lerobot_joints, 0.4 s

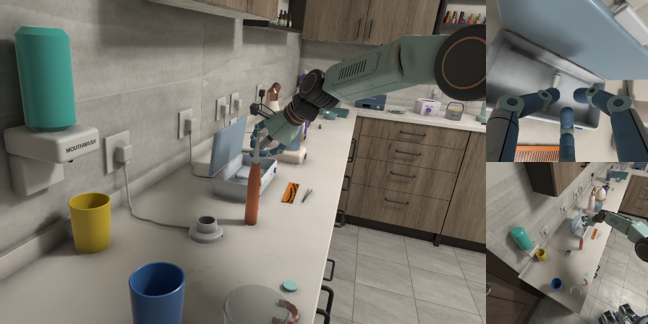R joints -2 54 48 25 31 34, 808 89 950, 62 25 -75, 58 -79 21, 20, tips 0 -19 146, 15 9 146, -15 9 146. Torso joints 246. Camera 3 549 1240, 84 -44 -33, -44 -90 7
{"j1.pos": -2.2, "j2.pos": 53.5, "j3.pos": 48.5, "j4.pos": 25.5, "j5.pos": 31.5, "j6.pos": 34.2, "grip.pos": 14, "thumb_x.pos": 0.0, "thumb_y.pos": -18.8, "thumb_z.pos": 146.0, "index_x.pos": 15.4, "index_y.pos": 9.0, "index_z.pos": 145.8, "middle_x.pos": -14.8, "middle_y.pos": 8.6, "middle_z.pos": 145.6, "t1.pos": 246.5}

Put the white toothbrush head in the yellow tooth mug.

{"j1.pos": -3.5, "j2.pos": 60.0, "j3.pos": 41.7, "j4.pos": 24.1, "j5.pos": 28.8, "j6.pos": 15.5, "grip.pos": 18, "thumb_x.pos": 0.0, "thumb_y.pos": -20.8, "thumb_z.pos": 146.8, "index_x.pos": 18.2, "index_y.pos": 10.9, "index_z.pos": 147.0, "middle_x.pos": -17.9, "middle_y.pos": 10.5, "middle_z.pos": 146.8, "t1.pos": 246.5}
